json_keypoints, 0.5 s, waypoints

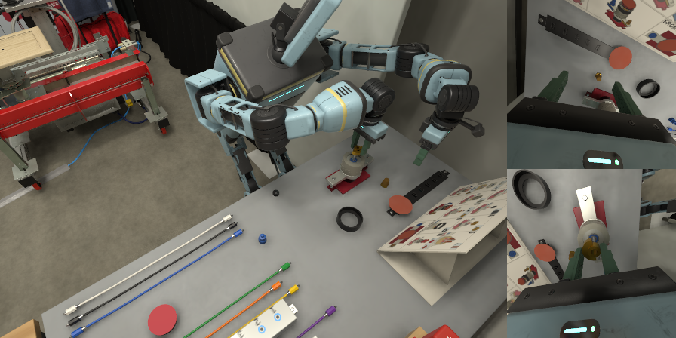R 478 58 162, 0 0 -100, -100 0 0, 31. L 623 188 180, 0 1 -100, 18 -98 -1, 82. Base. Camera 865 -590 884, -55 34 -77, 56 83 -4
{"right": {"points": [477.3, 58.5, 281.8, 503.1, 58.0, 161.8, 452.2, 57.9, 161.7]}, "left": {"points": [622.5, 187.1, 299.7, 632.2, 137.5, 179.4, 613.5, 238.0, 180.0]}, "base": [0.0, 0.0, 0.000]}

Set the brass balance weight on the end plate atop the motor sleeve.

{"right": {"points": [477.2, 58.8, 261.8, 487.6, 57.9, 141.8, 467.6, 58.0, 141.7]}, "left": {"points": [622.3, 187.7, 300.1, 632.0, 138.1, 179.8, 613.3, 238.6, 180.4]}, "base": [0.0, -0.2, 0.000]}
